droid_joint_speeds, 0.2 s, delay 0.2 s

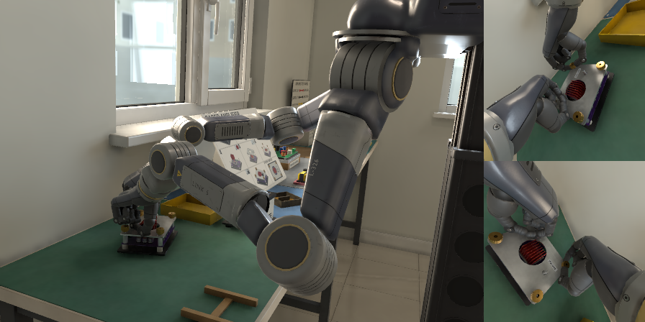R joints -3 63 -72 54 51 -50 12, 581 127 41, 0 1 -100, 72 70 1, 2, tips 16 35 106, 19 58 107, 7 45 63, -11 43 56, -22 42 51. L joints 68 36 -80 98 36 -59 0, 522 213 38, 11 -3 -99, -94 33 -12, 0, tips 17 -41 104, 20 -51 106, 7 -45 63, -10 -43 56, -22 -42 51. Torso joints 536. Base. Camera 6 882 386, 38 -90 -21, -92 -40 5

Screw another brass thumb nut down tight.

[-0.05, -0.02, 0.00, 0.05, -0.33, -0.12, 0.56, 1.00, 0.000, 0.000, 0.000, 0.000, 0.000, 0.000, 0.000, 0.000, 0.000, 0.000, 0.000, 0.000, 0.000, 0.000, 0.000, 0.00, 0.00, 0.00, 0.00, 0.00, 0.00, 0.00, 1.00, 0.000, 0.000, 0.000, 0.000, 0.000, 0.000, 0.000, 0.000, 0.000, 0.000, 0.000, 0.000, 0.000, 0.000, 0.000, 0.000, 0.000, 0.000, 0.00]
